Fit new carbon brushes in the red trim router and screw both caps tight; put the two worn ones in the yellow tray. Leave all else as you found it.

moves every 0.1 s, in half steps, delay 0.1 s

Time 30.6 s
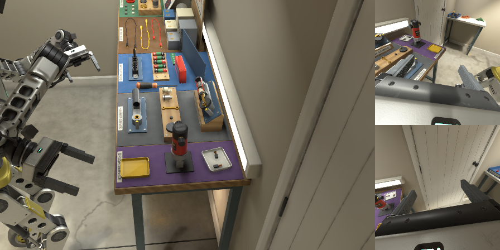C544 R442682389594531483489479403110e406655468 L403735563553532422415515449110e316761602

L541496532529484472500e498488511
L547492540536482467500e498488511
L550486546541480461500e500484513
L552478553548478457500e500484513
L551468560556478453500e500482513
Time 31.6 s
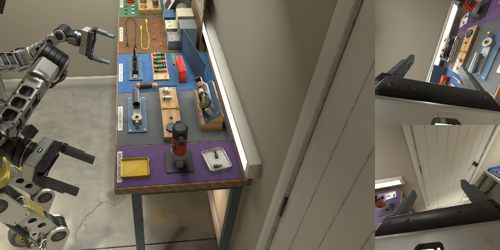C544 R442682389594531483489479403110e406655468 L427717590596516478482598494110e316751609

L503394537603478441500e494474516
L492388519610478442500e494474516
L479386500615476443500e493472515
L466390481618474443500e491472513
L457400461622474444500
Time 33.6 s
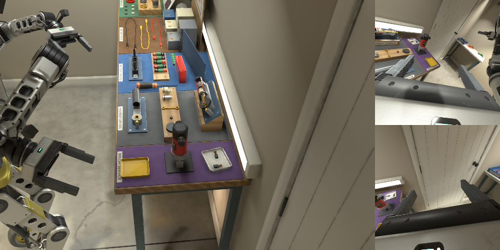C544 R442682389594531483489479403110e406655468 L399708562569529434436482425110e300723621

L494560556572502493500
L493550557565502495500
L492540556557502499500
L493532552548500499500
L493526544540500500500
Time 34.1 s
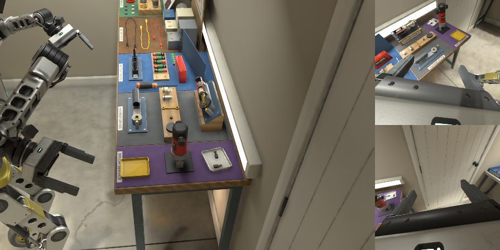C544 R442682389594531483489479403110e406655468 L397722577571559460435532432110e297720621

L493518536533500502500
L494512529524500502500
L496508520514500502500
L498504511507500501500
hold
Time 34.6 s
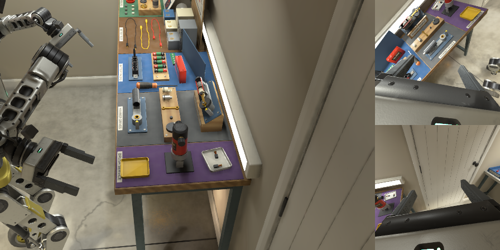C544 R442682389594531483489479403110e406655468 L396726585570567475434547441110e295718621

hold
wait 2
R500500500502500501500
R498502499503502503500
R497502497506504502500
R497502497507504504500e507506501
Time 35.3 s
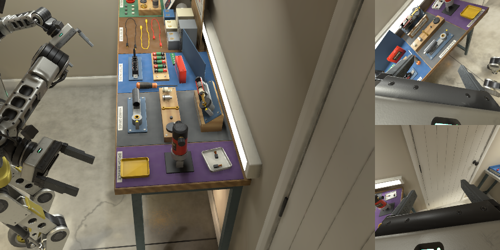C544 R442682389593532483489481403110e406655468 L396726585570567475434547442110e295718621

R497504497509504505500
R495506496512506508500e511510499
R494504495513508509500
R491504495515510510500e513510500
R491506495516512509500e514512499
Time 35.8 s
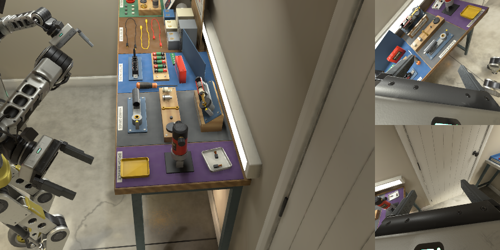C544 R440683388590540481484490402110e408657468 L396726585570567475434547442110e295718621

R490508494518514510500e514514499
R488506492519516511500e514516499
R485504493521520513500e516516500
R485506493522522514500e517516502
R484506491522526514500e518518500
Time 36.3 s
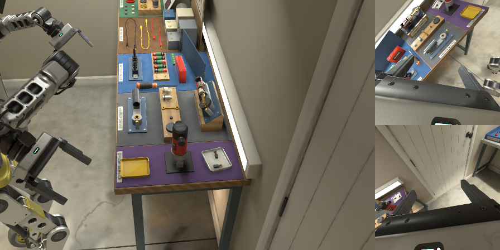C544 R437684386582552476469506405110e412661468 L396726585570567475434547442110e295718621

R481504492522528514500e518522500
R478502492522532514500e520524498
R475500492524536515500e520524498
R472498492522542514500e520524498
R470496492521546513500e520526498
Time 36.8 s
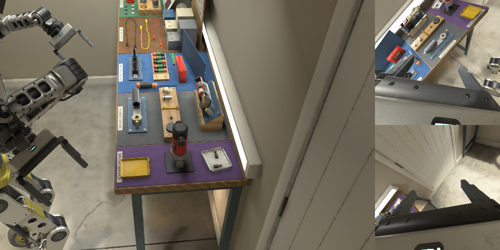C544 R431685384565568467441519422110e417666468 L396726585570567475434547442110e295718621

R468494494519548511500e520526498
R466492497516554512500e521530497
R464486498515558510500e521532497
R465482501512562508500
R462478504508566507500
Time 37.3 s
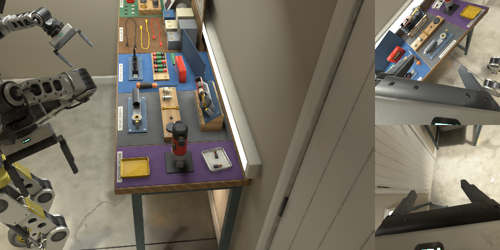C544 R422682383537580453409521464110e423674467 L396726585570567475434547442110e295718621

R462476507502570504500
R463472513497572500500
R463466518491576498500e517536496
R465460523484578497500e515536497
R465458528478578495500e516540493
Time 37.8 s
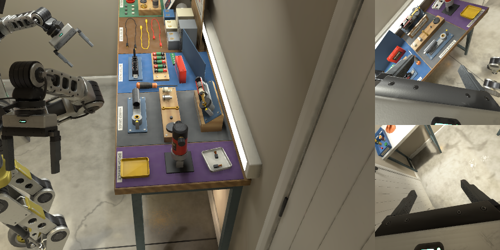C544 R412674387499579438406521528110e428684466 L396726585570567475434547442110e295718621

R469456536471578491500e516542490
R474454543464578487500e515542489
R477452551456578483500e512540492
R483452559449576483500e512544489
R490454567442574482500e510544488
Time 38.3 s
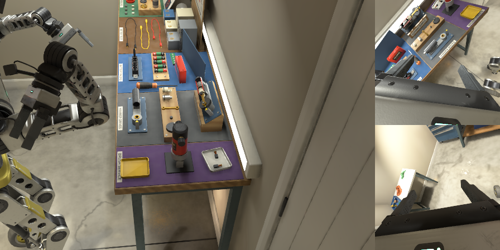C544 R404662399457559431450548572110e432695464 L396726585570567475434547442110e295718621

R494456574435570481500e509544487
R501458582428566480500e507542485
R505464589420560479500e506544487
R512470597412556480500e505544488
R517474607406552480500e504540483
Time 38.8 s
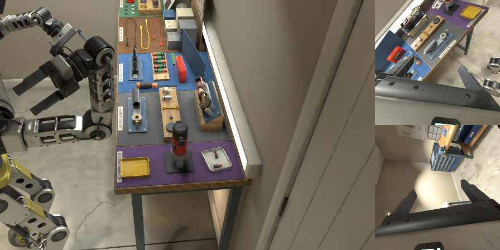C544 R404651421424525440501593537110e434706460 L396726585570567475434547442110e295718621

R520482615401546481500e503536481
R522492625393540480500e502532483
R523500639384534479500e500528479
R518510642384528479500
R507518633397522482500
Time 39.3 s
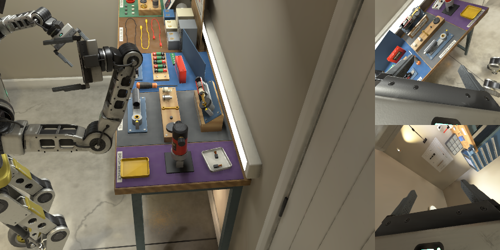C544 R411648455406492466515577438110e435716455 L396726585570567475434547442110e295718621

R498522616414518484500e501492474
R491524603428514486500e501482477 Le503504500
R486528593438514486500e501478477
R483530593442516487500e503472481
R482534595447520488500e498470480
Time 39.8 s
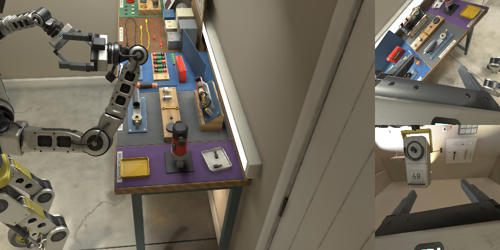C544 R410655485401487490509513401110e435714450 L396726585570567475434547442110e295719621

R482540598451526487500e499474486
R482546601455532485500e499468486
R482554603459534483500e498468487
R486560602464538480500e496468486
R495568598470540477500e495468485
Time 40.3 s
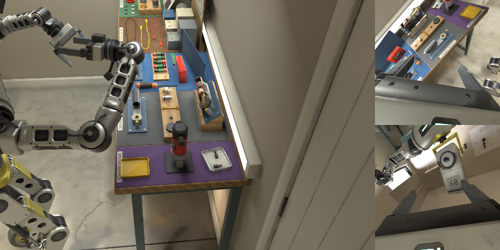C544 R406668512402501519481470406110e435706446 L396726585570567475434547442110e295719621

R503572592475540476500e495466488
R513576583480540475500e495468488
R521578571482538472500e493470486
R529576559486536470500e493472486
R534572550489534470500e493472489
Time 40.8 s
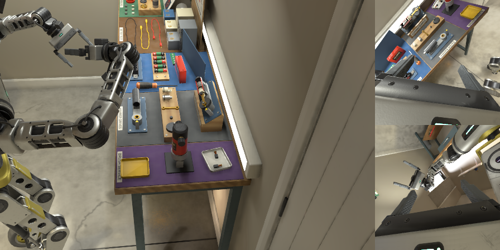C544 R409689534418530549443460428110e433698443 L396726585570567475434547442110e295719621

R540568540491530471500e493474489
R545564531492526472500e492476488
R544560522494524474500e493480489
R544552517495522475500e493482489
R543546511494520476500e494482492
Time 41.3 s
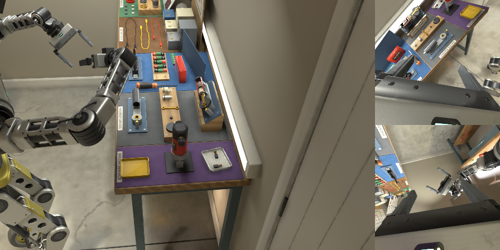C544 R421706543443553564418473449110e431691440 L396726585570567475434547442110e295719621

R542542507495516478500e494484492
R539536504497514482500e494486492
R534530500499512483500e495488493
R530524499497510485500e495490493
R525518498498508487500e495488496
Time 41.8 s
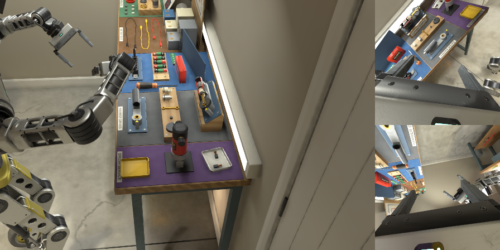C544 R431716544463563568408488462110e430687438 L396726585570567475434547442110e295719621

R521516500499506489500
R517514499499504492500
R513510498500504494500
hold
hold
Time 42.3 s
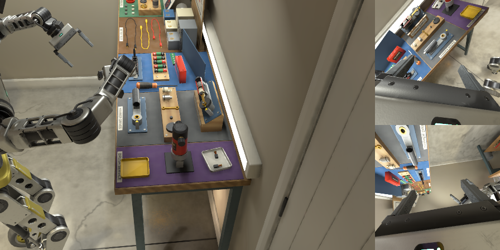C544 R436720544472567569406495466110e429686437 L396726585570567475434547442110e295719621

R500500500498500499500
hold
hold
B501500498
B506500490
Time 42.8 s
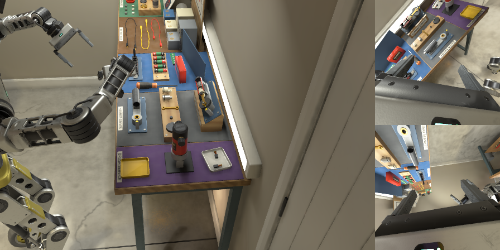C544 R436720543472567569406495467110e429686437 L396726585570567475434547442110e295719621

B513500478
R503502500 L504502498 B521499465
B527499454
B533498444
R501500498 B537498436
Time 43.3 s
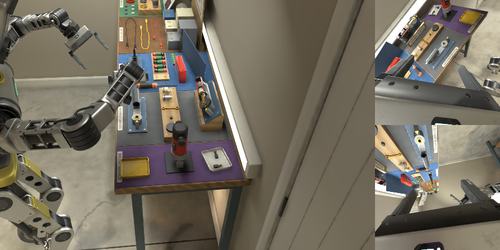C544 R450720534481567572403495478110e430686430 L415726580567567467428547450110e315719626

L503500500 B541498430
B543497426
R501500498 L501500498 B545497423
B545497423
B544497425
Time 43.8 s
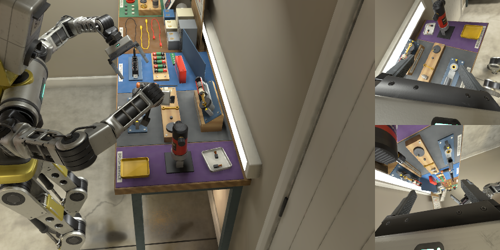C544 R478720506501567574400495505110e431686412 L457726559555567450417547471110e372719632

B542497429
B538497434
B533498442
B528498451
R497500503 L497498503 B522499462
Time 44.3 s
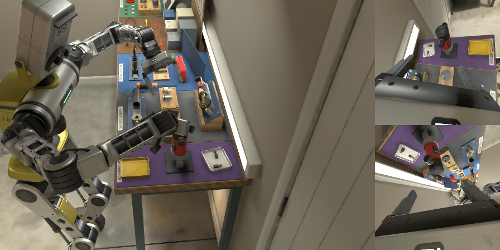C544 R496720475519567572405495530110e427686395 L489726532541567438412547493110e426719622

B516500474
B508500486
R499498504 L499500504
L497500503
hold
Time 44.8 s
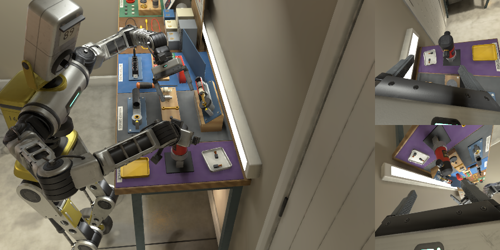C544 R499720466524567570407495536110e425686390 L496726523537567435412547499110e443719616

hold
hold
hold
hold
R510506501506500502488 L501506498494504498486
R521514503513500509475 L501512496488510495472
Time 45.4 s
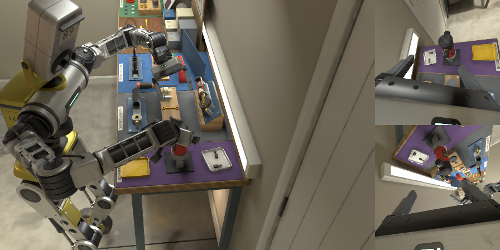C544 R499720466524567570407495536110e425686390 L496726523537567435412547499110e443719616

R534524506521498513500 L501520496481514492500
R544530507527498515488 L502524494476518488485
R547532506530498518500 L501526493475520486500
R549532505530498520488 L501524493472520487486
R549532505530498520500 L501524496472520487500
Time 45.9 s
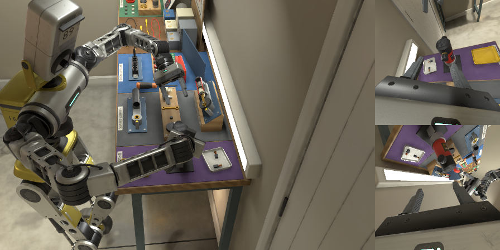C544 R508726467515554583408477532073e434697394 L496732522532551420416555502067e435720621

R547532506530496520493 L503526497473518485497
R534532506529494522500 L501526496473518482500
R519532506527494521496 L500526494472518484500
R491528508527496521500 L500524494472518484500
R462528510526494522500 L500524494472516484500
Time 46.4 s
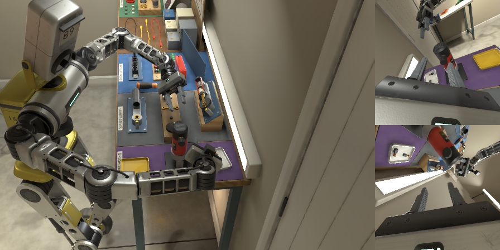C544 R518735469503531595414453518050e446712407 L497739521522524406424565499050e431726621

R447528510526492522500 L500530494475514484500
R446530511526490522500 L501534490478512486500
R450532515524490521500 L502536486485508490500
R456536518520492517500 L502534483
R469538518512494510500 L501520490498500499500
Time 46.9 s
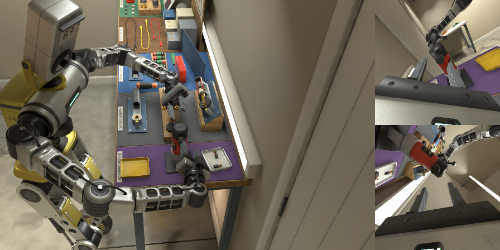C544 R506743472491507599425434498050e442725403 L497747518512501401433574493050e431744614

R484534515506496505500 L500506497
R495520512
R499508504
hold
hold
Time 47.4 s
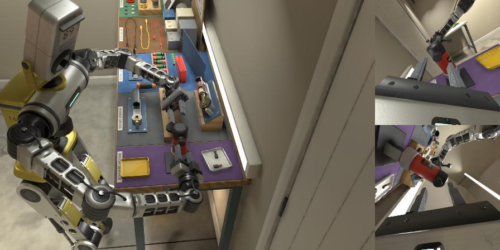C544 R502750475488500599428431491050e441730404 L497750517512500401433574492050e431746613

R498500511500500500494 L500500487500500500494
R495498527500500500490 L502498473500502500490
R493498542 L505498460e524508484
R494498547 L507498456
R496500539500502500500 L504498461
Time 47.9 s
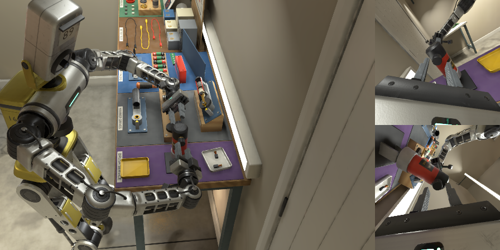C544 R501749481488500599429431491040e441731405 L497749512511500401433574493040e434747611

R496500526 L502498476
L502500489
hold
hold
R500500500500500500460 L500500500500500500460
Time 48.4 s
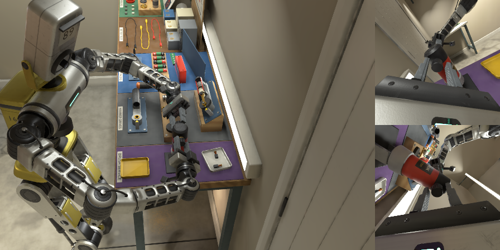C544 R500749487489500599428431492040e442731406 L498749506511500401433574493040e437749608

R500500500
hold
hold
R500500500501500493500 L500502500499500507500
R500500500504500459500 L500502500493500542500
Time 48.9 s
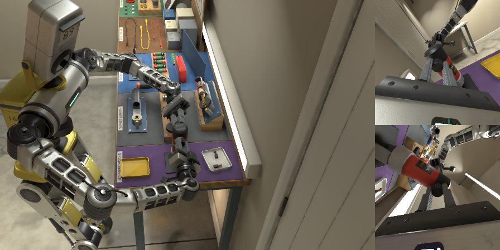C544 R500749487489500599428431492025e442731406 L498749506511500401433574493025e438749608

R500500500510500421500 L500502500490500579500
R500500500512500403500 L499502502488500597500
R500500500512500400500 L499502502488498603500
R500500500512500400500e497514503 L499502502488500603500
R500500500514500398500 L499502502486500602500
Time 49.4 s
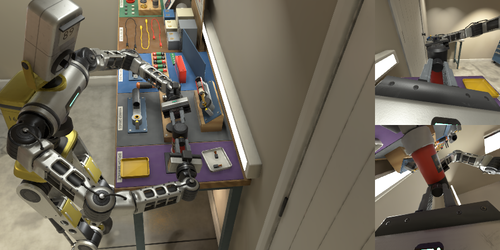C544 R500750487489500599401491489025e440735406 L498749506511500401402516489025e439744610

R500500500514500398500 L499502502488498603500e511468509
R500500500512500400500 L499502502488500603500
R500500500512500400500 L497502500486500602500
R500500500512500400500 L497502500488498600500
R500500500514500401500 L497502500488500600500
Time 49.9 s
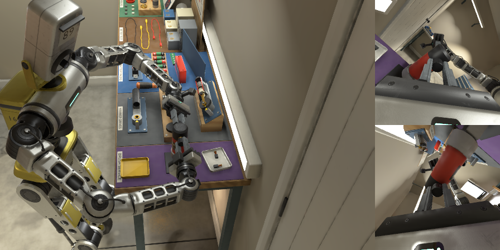C544 R500750487489500599435576492025e439740408 L498749506511500401430429492025e442737611

R500500500514500401500 L497502500488500603500
R500500500512500400500 L497500500488500603500
R500500500514498398500 L497500500488500600500
R500500500514498398500 L497500500488500600500
R500500500512500400500 L497500500486500602500
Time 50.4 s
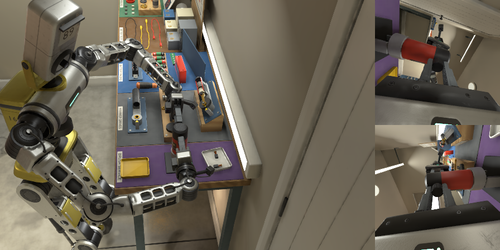C544 R500749487489500599523597502025e438745410 L498749506511500401516401502025e444733612

R500500500514500401500 L497500500486500602500e509474502
R500500500513498408500 L497500500487500595500
R500500500508500441500 L497500500492500559500
R500500500504500477500 L497500500497500521500
L497500500499500504500
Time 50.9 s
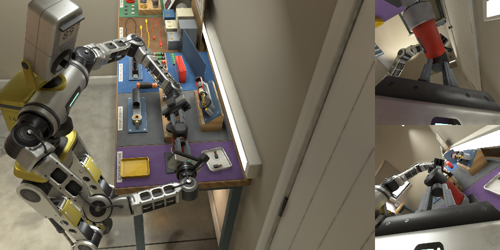C544 R500749487489500599586550509025e437749413 L498749506512500401582444509025e446728612

hold
R500500500502500501513 L497500500500500500513
hold
L500498500
R500498500500498500500
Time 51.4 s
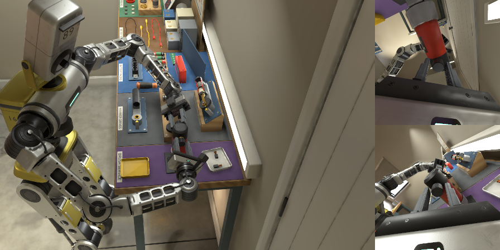C544 R500750487489500599587548510038e437749413 L498750506511500401584446509038e446727612

R500498500499498504500 L502498501499500492500
R499500502496500526500 L500500500505500454500
R499500502492500549500 L500500500512500415500
R500500500492500559500 L500500500513500395500
R501500498492500562500 L500500500513500393500
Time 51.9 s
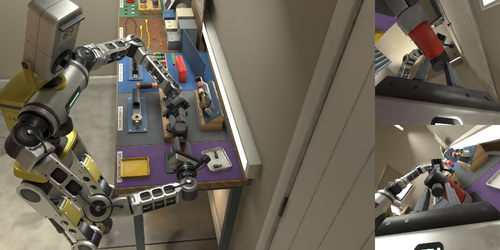C544 R500749487488500599576564509038e437748412 L498749506512500401562422507038e445729612

R501500498493500560500e501486490 L500502500513500393500
R500500500493500560500 L500500500514500391500
R500500500492500562500 L500500500514500391500
R500500500492500562500 L500500500513500393500
R500500500492500562500 L500500500513500393500
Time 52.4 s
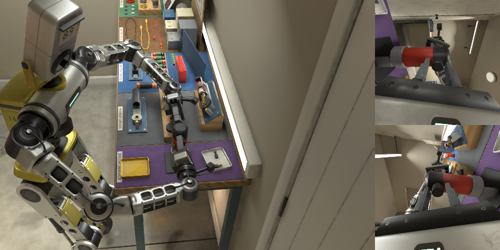C544 R500749487488500599529596504038e438745410 L498749506511500401466406496038e443735612

R500500500493500560500 L500500500513500393500e493518496
R500500500492500559500 L500500500513500393500
R498500499490500560500 L501500498514500391500
R500500500492500562500 L500500500514500391500
R500500500493500560500 L500500500513500393500
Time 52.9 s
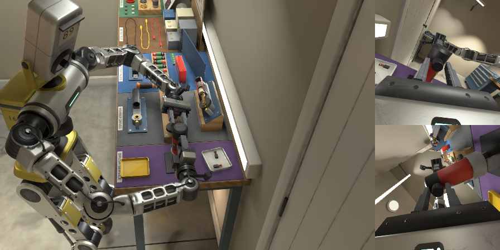C544 R500749486489500599473596497038e439742409 L498749506511500401403480489038e440741611

R500500500493500560500 L500500500513500393500
R500500500492500562500 L500500500513500393500e492524491
R500500500492500562500 L498500499513500393500
R500500500490500560500 L500500500513500393500
R500500500492500562500 L500500500514500391500
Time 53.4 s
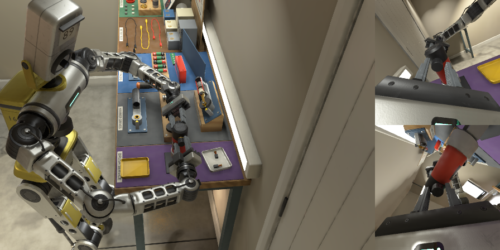C544 R500749486489500599425565492038e439740408 L498749506511500401432573492038e437749608

R500500500493500557500 L500500500514500398500e485540477
R500500500497500534500 L500500500508500438500
R500500500498500511500 L500500500503500479500
hold
R500500500500500500462 L500500500500500500462
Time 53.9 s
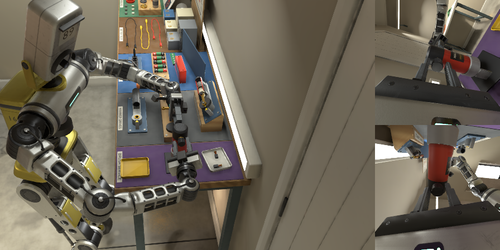C544 R500749486489500599406532489038e440738407 L498749506511500401494600499038e434756604

hold
hold
hold
R500500500502500491500 L500500500498500509500
R500500500505500454500 L500500500493500544500
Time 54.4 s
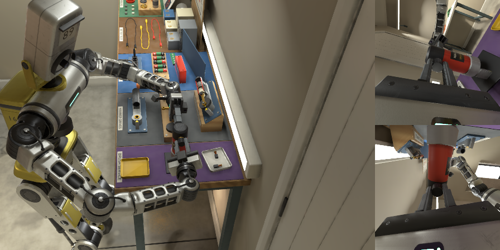C544 R500749486489500599406532489025e440738407 L498749506511500401493600499025e434756604

R500500500510500414500 L500500500490500586500
R500500500513500395500e496514505 L500500500487500605500
R500500500513500393500 L500500500487500607500
R500500500514500391500 L500500500486500609500
R500500500514500391500 L500502500486500609500
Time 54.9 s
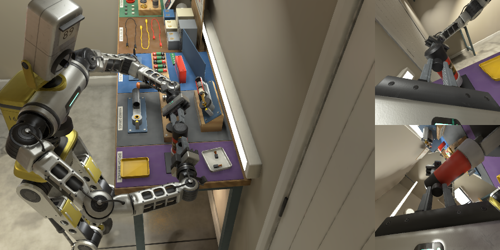C544 R500749486489500599460592495025e439741408 L498749506511500401422562491025e437750608

R500500500513500393500 L500502500487500607500
R500500500513500393500 L500502500487500607500
R500500500514500391500 L500502500487500607500
R500500500514500391500 L498502499486500609500
R500500500513500393500 L498502499486500609500e515468507
